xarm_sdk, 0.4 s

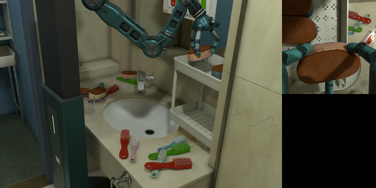R 407 -376 447, -9 -20 -98, -78 62 -6, 80, tips 0 -46 152, 42 24 153, -44 25 153. Base. Camera -634 -1218 855, 57 70 -43, 78 -62 3
arm.set_servo_cartesian([406.9, -376.3, 447.4, -176.4, -12.3, -129.4])
arm.set_gripper_position(459)
arm.move_thumb(0.0, -46.1, 152.5)
arm.move_index(41.6, 24.0, 152.5)
arm.move_middle(-43.8, 25.3, 152.9)
base.move(0.0, 0.0, 0.0)

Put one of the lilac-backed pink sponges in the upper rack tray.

arm.set_servo_cartesian([411.1, -375.6, 447.3, -177.5, -12.4, -129.1])
arm.set_gripper_position(364)
arm.move_thumb(0.0, -37.8, 151.9)
arm.move_index(31.8, 18.1, 151.5)
arm.move_middle(-31.9, 18.3, 151.9)
base.move(0.1, 0.0, 0.0)
